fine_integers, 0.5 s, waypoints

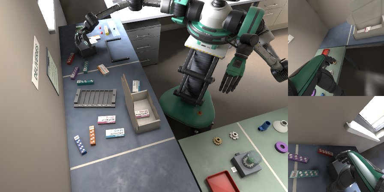R 485 -692 138, 0 2 -100, 9 -100 -2, 86, tips 15 -4 124, 21 97 125, 4 97 125, -13 98 122, -28 98 106. L 422 206 213, 0 0 -100, -100 0 0, 96, tips 15 12 123, 21 -106 124, 4 -106 125, -12 -107 122, -28 -104 102. Base. Camera 1208 183 922, -55 -31 -78, -50 86 1
48537,-69244,13785,-31198,-1430,35,8623,1457,-434,12428,2145,9673,12528,406,9706,12530,-1297,9782,12189,-2798,9776,10581,42166,20571,21276,-22217,22207,8,9600,1513,1201,12308,2108,-10568,12423,402,-10622,12529,-1249,-10689,12154,-2809,-10440,10220,0,0,0

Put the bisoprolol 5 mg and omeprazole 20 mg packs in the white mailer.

48316,-73026,13704,-31263,2038,28,8625,1469,-451,12421,2141,9690,12525,410,9724,12530,-1293,9801,12186,-2808,9834,10582,42169,20568,21264,-22219,22212,8,9600,1513,1201,12308,2108,-10568,12423,402,-10622,12529,-1249,-10689,12154,-2810,-10440,10220,2,17,3
